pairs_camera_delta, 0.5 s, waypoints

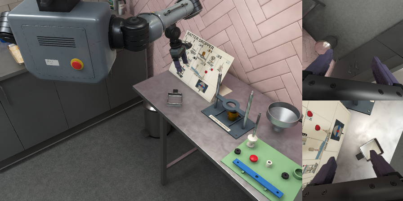R 182 -204 1667, 31 80 51, -45 60 -66, 82. L -389 -355 1833, 3 75 66, -99 -8 15, 94. Base. Camera 1159, -3 -75 -66

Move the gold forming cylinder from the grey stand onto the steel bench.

R: position x=+88 y=+160 z=-48 rotation rx=-8.8 ry=+5.3 rz=-30.2 | L: position x=+0 y=+0 z=+0 | base forward=+0 left=+0 turn_left=+0.0
